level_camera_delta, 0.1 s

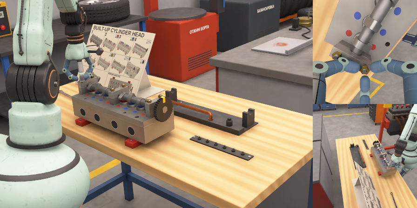R -318 504 1504, 0 100 0, -68 0 -73, 21, tips 0 -19 132, 16 9 133, -16 9 132. Base. Camera 655, -2 38 92, 100 6 0

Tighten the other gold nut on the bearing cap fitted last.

R500503500500500500499t500500500i500500500m500500500 B500500500
